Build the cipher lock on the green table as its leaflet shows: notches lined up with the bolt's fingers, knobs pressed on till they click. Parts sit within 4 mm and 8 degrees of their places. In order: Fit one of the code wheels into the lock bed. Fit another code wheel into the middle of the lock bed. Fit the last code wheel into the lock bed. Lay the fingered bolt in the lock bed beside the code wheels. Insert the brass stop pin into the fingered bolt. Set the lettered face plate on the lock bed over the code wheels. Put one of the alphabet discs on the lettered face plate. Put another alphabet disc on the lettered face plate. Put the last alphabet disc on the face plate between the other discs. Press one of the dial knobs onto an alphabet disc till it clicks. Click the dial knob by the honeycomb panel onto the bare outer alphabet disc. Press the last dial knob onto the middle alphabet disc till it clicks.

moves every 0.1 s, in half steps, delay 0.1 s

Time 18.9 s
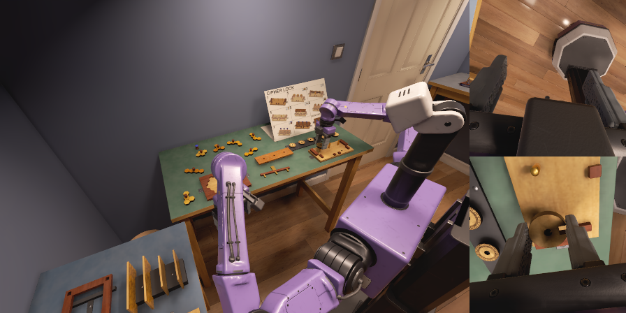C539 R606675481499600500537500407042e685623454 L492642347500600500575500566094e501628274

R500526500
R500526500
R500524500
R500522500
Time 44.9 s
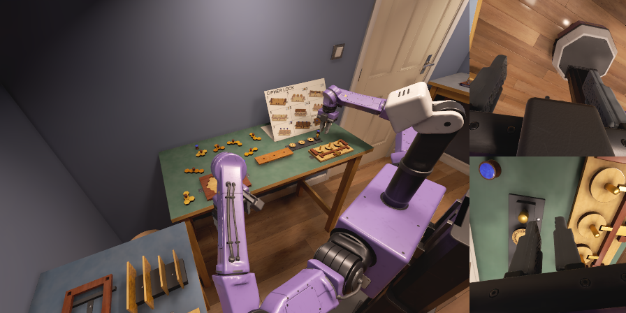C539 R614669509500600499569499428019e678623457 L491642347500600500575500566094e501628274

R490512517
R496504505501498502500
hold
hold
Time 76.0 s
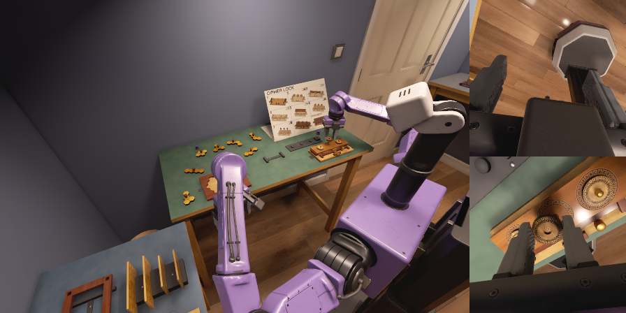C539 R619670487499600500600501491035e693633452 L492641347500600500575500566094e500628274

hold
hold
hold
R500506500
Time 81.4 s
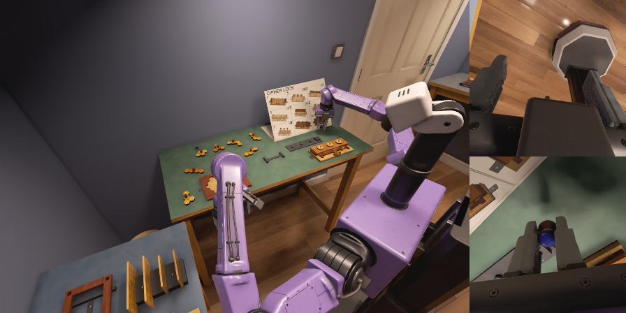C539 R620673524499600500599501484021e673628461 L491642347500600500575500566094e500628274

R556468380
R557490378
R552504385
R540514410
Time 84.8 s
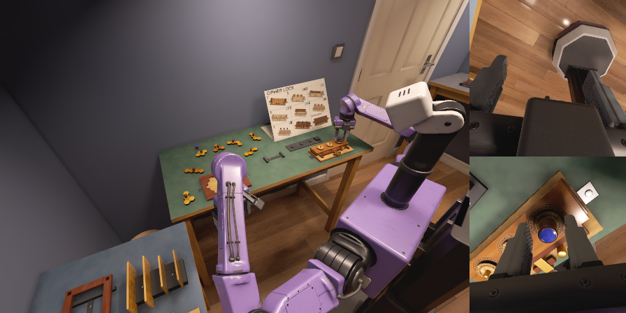C539 R634672493500600500599500484040e700642448 L492642347500600500575500566094e500628274

R494404473
R484404445
R477410417
R474420402
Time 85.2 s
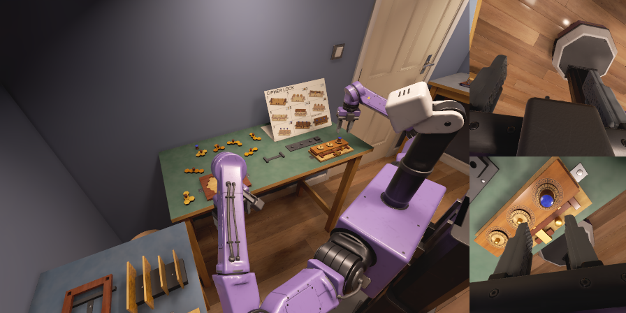C539 R633657487500600501599500484040e699638448 L492642347500600500575500566094e500628274

R474432399
R477444409
R481460430
R487476453
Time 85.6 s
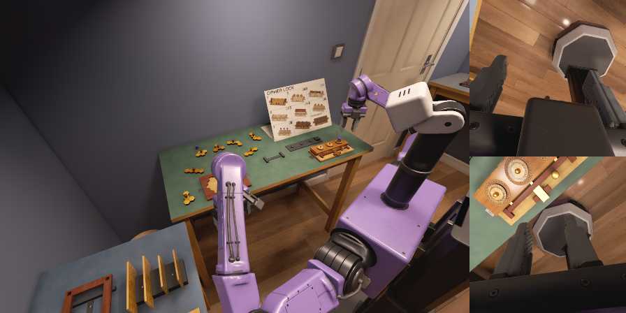C539 R628643468500600501599500484040e698630448 L492642347500600500575500566094e500628274

R494488477
hold
hold
hold
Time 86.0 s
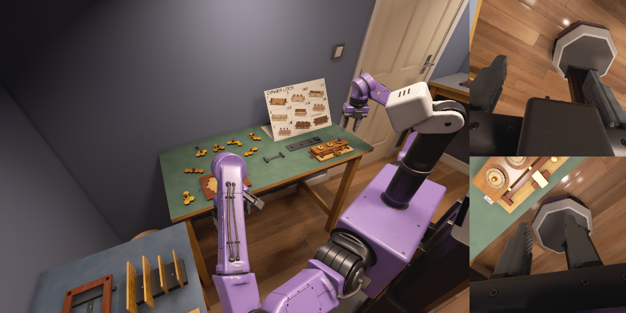C539 R627642465500600500599500484040e697629448 L492642347500600500575500566094e500628274

hold
B502500494
B506500484
B510500471
R500502503 L499500506 B513500459
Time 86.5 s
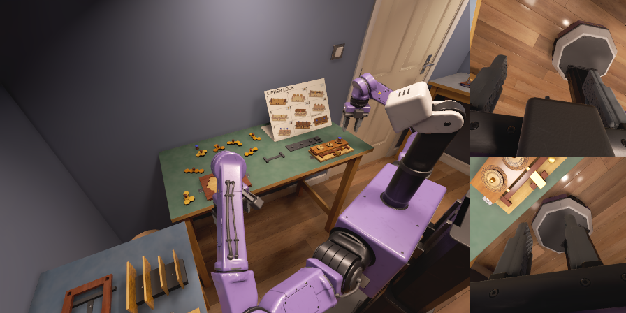C539 R629642465500600500598500482040e698629447 L491641349500600500576500565094e499628277

R501502502 B517499448
R503500500500502500500 B520499440
B523499433
R501502501 L500500503 B525498428
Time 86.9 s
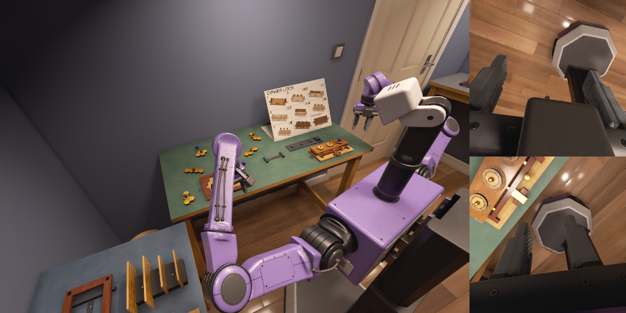C539 R645642468500600500594500466040e712629437 L490641377500600500586500551094e483628309

B526498422
L503500503 B527498421
B527498421
B527498422
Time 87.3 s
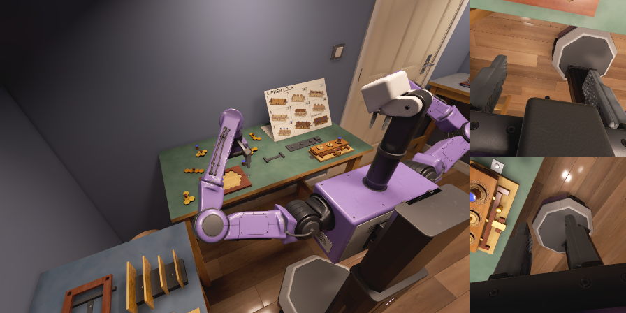C539 R664642468500600500585500447040e723630425 L494642410500600500595500533094e475627339

L500500500 B526498425
B524498430
B521498437
B519499446
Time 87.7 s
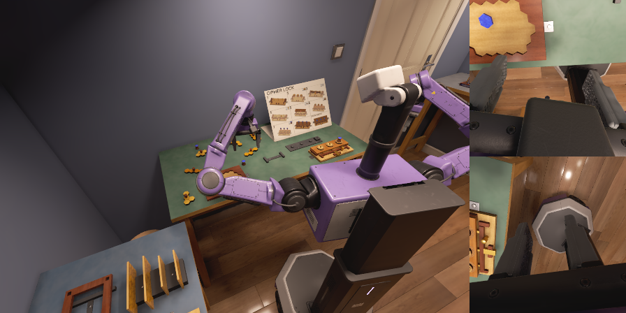C539 R685642464500600500571500430040e733630409 L507642445500600500599500511094e472627380

R499498497 B516499456
L497500497 B512499465
B508499476
B504499489
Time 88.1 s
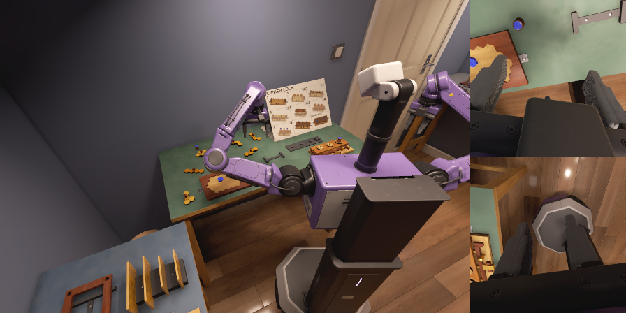C539 R698642458500600500561500420040e737629397 L518642465500600500600500497094e475627406

R498498500
L496500497
hold
L500500500
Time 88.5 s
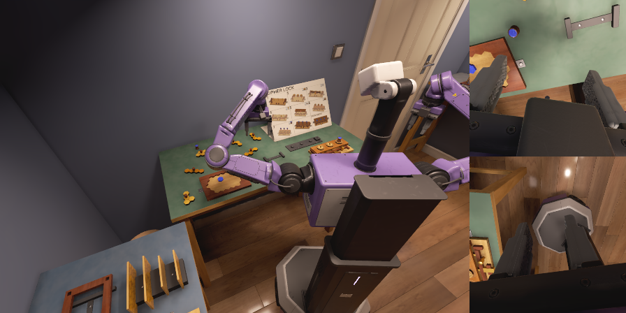C539 R699642457500600500559500419040e737629396 L520642467500600500600500495094e475628409

hold
hold
hold
L500512508500500500460 B500500500
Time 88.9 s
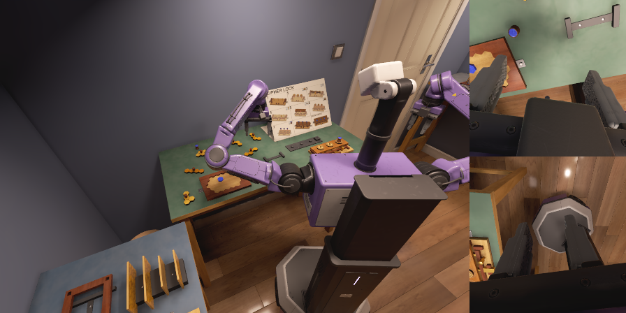C539 R699642458500600500559500419040e737629396 L520642467500600500600500495094e475628409

L498530520500498500460
L489564533500498500466
L474590538500496500500
L444600513500494500500
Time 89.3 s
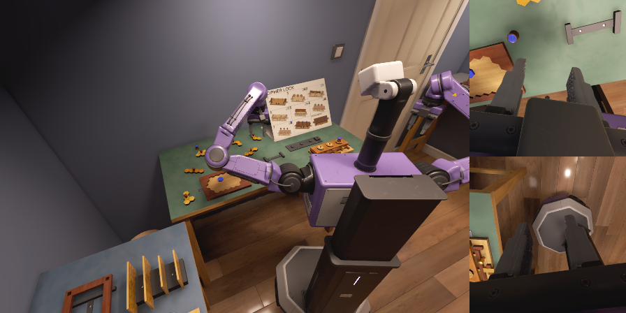C539 R699642458500600500559500419040e737629396 L519649471500600500600500496040e474633410

L418596482500494500500
L413590456502494498500e484620427
L426586452502494500500e495600424
L452572464e502562439
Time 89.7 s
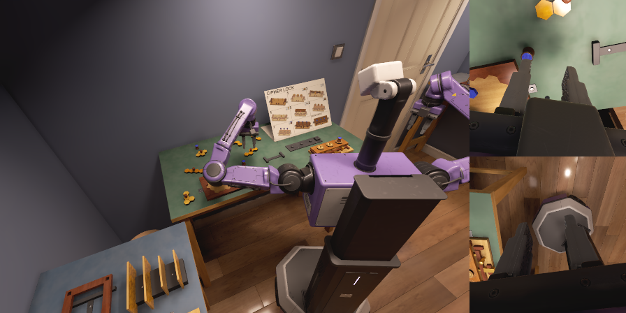C539 R699642458500600500559500419040e737629396 L507665470501600500600499499040e472648404

L477552483e503534464
L495528495
hold
L500502500
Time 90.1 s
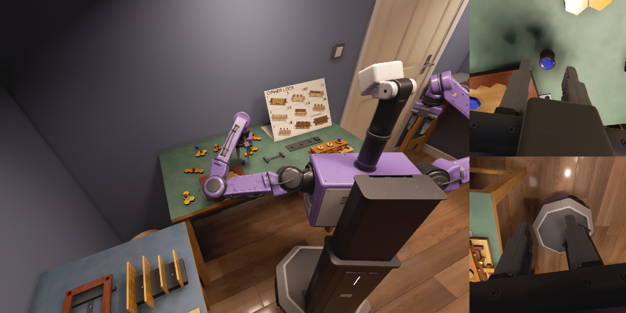C539 R699642458500600500559500419040e737629396 L501675465500600500600500501040e472657395

hold
L500500500
L500502500
L500514500
L500526500e500504488
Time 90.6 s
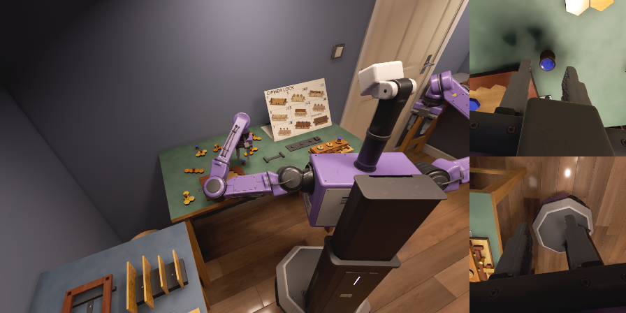C539 R699642458500600500559500419040e737629396 L501676465500600500600500501040e472657395

L498536500e502510488
L498540500
L500538500
L500534500
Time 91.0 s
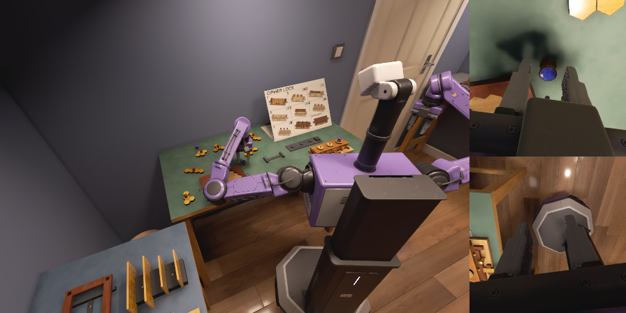C539 R699642458500600500559500419040e737629396 L500683465500600500600500501040e472659393

L500520500
L500508500
hold
hold
L500500500500500500460
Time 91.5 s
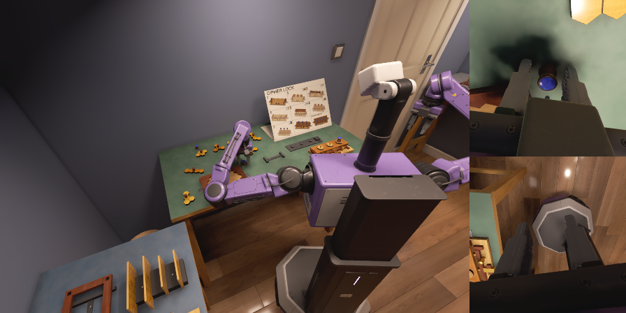C539 R699642458500600500559500419040e737629396 L501686465500600500600500501040e473661392

hold
hold
hold
L500492500
L500480500
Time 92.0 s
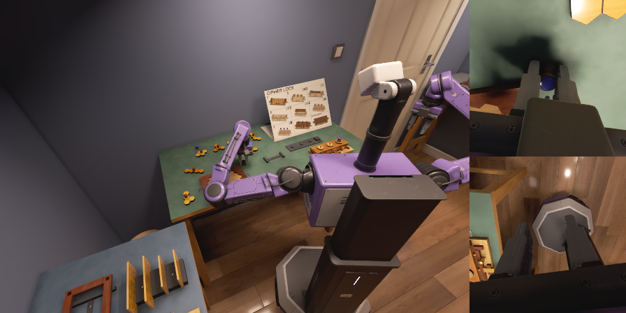C539 R699642458500600500559500419040e737629396 L501686465500600500600500501021e473661392

L506454501
L518426504
L544410507
L577412511498500500500
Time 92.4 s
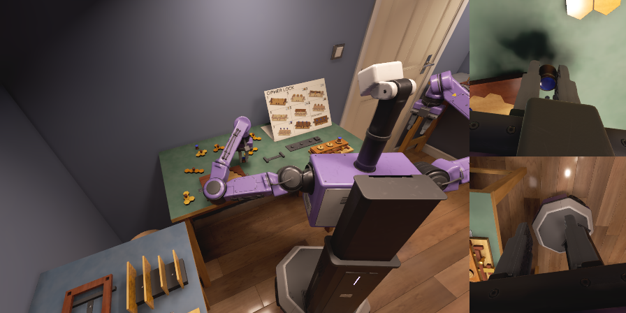C539 R699642458500600500559500419040e737629396 L502676465500600500600500501021e472654396

L609434516
L631462520
L640484522
L646496523
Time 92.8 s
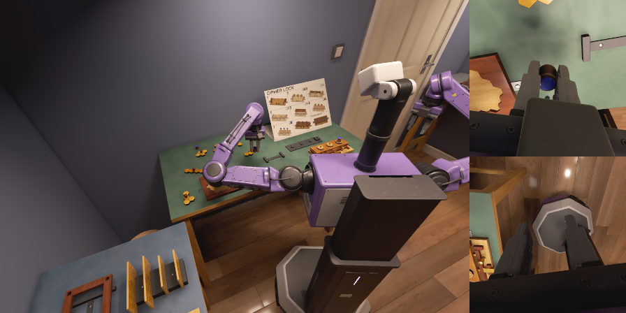C539 R699642458500600500559500419040e737629396 L519666468499600499600501501021e472643407

L649500522
L649502522
L648502524
L648502524e580436598
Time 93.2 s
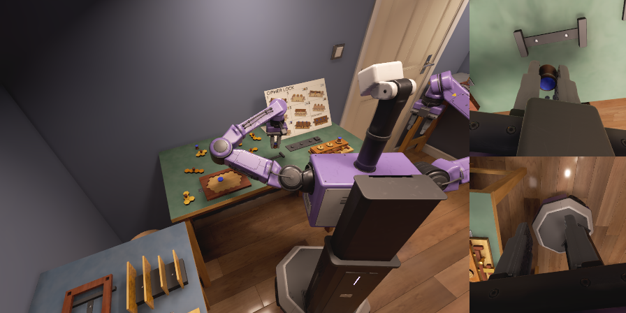C539 R699642458500600500559500419040e737629396 L549665472499600499600501501021e483624429

L648502524e593446596
L648502524e602456590
L648500524e612460582
L648500524e620466573
